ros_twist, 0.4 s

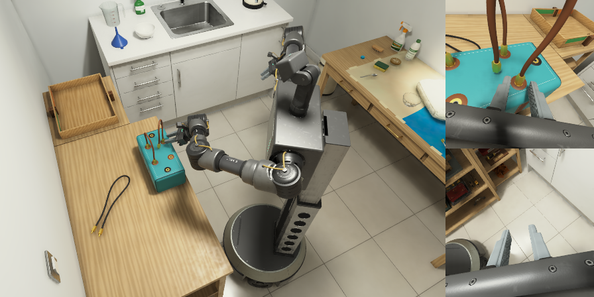R 171 -776 119, 64 9 -77, 15 -99 0, 30. L 626 -123 158, 85 2 -52, 3 -100 0, 30. Base. Camera 241 893 1428, 6 -62 -78, -99 -15 4

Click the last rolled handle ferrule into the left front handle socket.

right_twist: {linear: {x: 0.000, y: 0.000, z: 0.000}, angular: {x: 0.00, y: 0.00, z: 0.00}}
right_gripper: {position: 0.030}
left_twist: {linear: {x: -0.100, y: 0.056, z: 0.077}, angular: {x: 0.08, y: -0.10, z: -0.24}}
left_gripper: {position: 0.030}
cmd_vel: {linear: {x: 0.000, y: 0.000}, angular: {z: 0.000}}
